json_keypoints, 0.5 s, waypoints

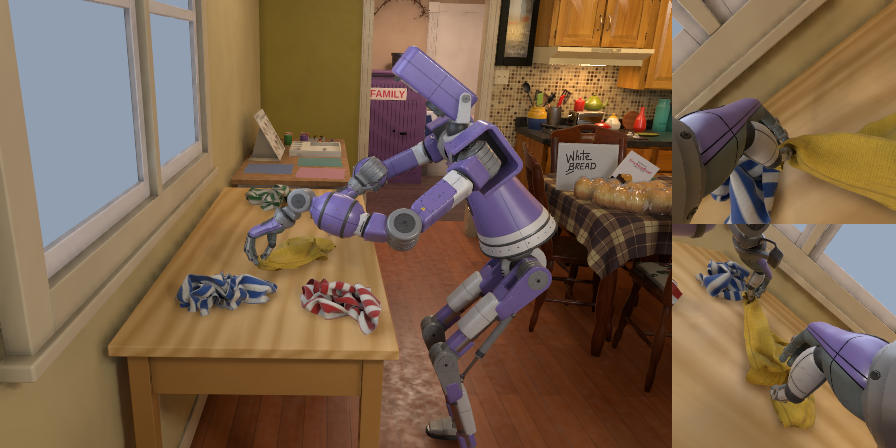R 488 58 907, 15 2 -99, 98 15 15, 41, tips 15 19 124, 21 75 125, 4 76 125, -13 76 122. L 696 244 863, 9 -1 -100, -99 6 -9, 1, tips 15 -42 122, 21 -58 125, 4 -57 125, -12 -53 122. Base. Camera 508 1755 1450, -2 -95 -30, -100 1 2
{"right": {"points": [470.5, 56.1, 1025.7, 458.4, 54.0, 902.5, 517.8, 62.9, 911.5], "thumb": [15.3, 19.5, 124.2], "index": [21.1, 74.6, 125.2], "middle": [3.9, 75.8, 125.2], "ring": [-12.8, 76.3, 121.9]}, "left": {"points": [684.3, 244.5, 982.4, 685.2, 244.6, 861.9, 706.0, 243.3, 863.9], "thumb": [15.2, -41.5, 122.5], "index": [20.8, -57.5, 125.2], "middle": [3.6, -57.3, 124.6], "ring": [-12.5, -52.5, 121.8]}, "base": [0.0, 0.0, 0.000]}

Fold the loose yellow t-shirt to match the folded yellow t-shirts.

{"right": {"points": [473.7, 68.0, 1016.7, 459.7, 65.9, 893.6, 520.3, 74.8, 902.0], "thumb": [15.1, 19.0, 123.9], "index": [21.2, 75.0, 125.1], "middle": [3.9, 75.6, 125.0], "ring": [-12.8, 76.4, 121.9]}, "left": {"points": [689.5, 247.5, 982.8, 690.2, 247.4, 862.4, 710.0, 245.8, 864.1], "thumb": [17.0, -51.8, 118.4], "index": [20.0, -49.0, 122.0], "middle": [3.8, -53.8, 123.0], "ring": [-12.5, -53.3, 121.8]}, "base": [0.0, -0.1, 0.000]}
